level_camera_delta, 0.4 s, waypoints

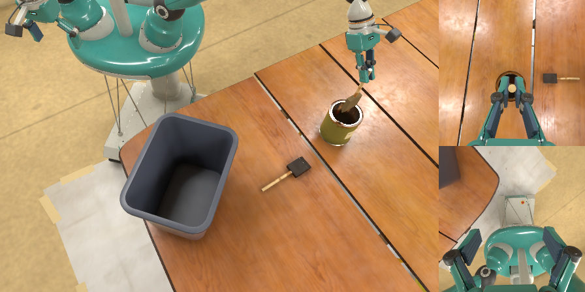R -401 617 638, 0 100 0, -97 0 24, 96. L 411 733 629, 30 82 -49, -85 0 -52, 9. Camera 1796, 0 88 48, 100 0 0

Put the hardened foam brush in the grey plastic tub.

R500500500500500500500 L500494500500500500491
